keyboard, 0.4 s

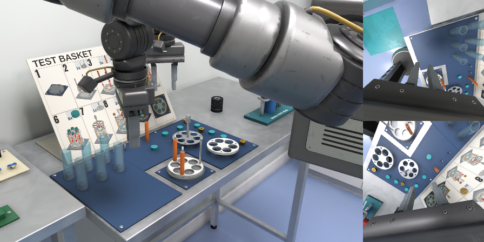R -46 334 977, 1 100 -1, -99 1 -14, 43. L -96 340 654, 0 100 0, -30 0 95, 21. Base. Camera 492, 0 42 91, 100 -1 0

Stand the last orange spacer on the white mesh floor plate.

R> a41 f62 s13 x14 L> a49 f5 s49
